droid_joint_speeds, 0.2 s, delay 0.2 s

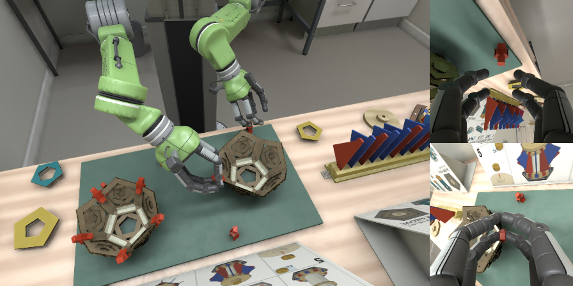R joints -15 5 38 56 59 -82 107, 606 82 132, 31 64 -70, 39 -76 -52, 0, tips 18 -6 146, 18 7 146, -18 13 147, -18 -9 147. L joints -25 -40 49 91 7 -123 37, 378 218 86, 23 52 -82, -91 41 0, 38, tips 18 27 147, 18 -27 147, -18 -27 147, -18 27 147. Torso joints 826. Base. Camera 858 63 609, -59 4 -80, 6 100 1

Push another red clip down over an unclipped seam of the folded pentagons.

[-0.05, 0.00, -0.07, -0.02, -0.05, 0.14, -0.07, 1.00, 0.000, 0.000, 0.000, 0.000, 0.000, 0.000, 0.000, 0.000, 0.000, 0.000, 0.000, 0.000, -0.02, 0.06, -0.07, -0.10, -0.05, 0.10, 0.07, 0.83, 0.000, -0.021, 0.000, 0.000, 0.019, 0.000, 0.000, 0.019, 0.000, 0.000, -0.019, 0.000, 0.000, 0.000, 0.000, 0.00]
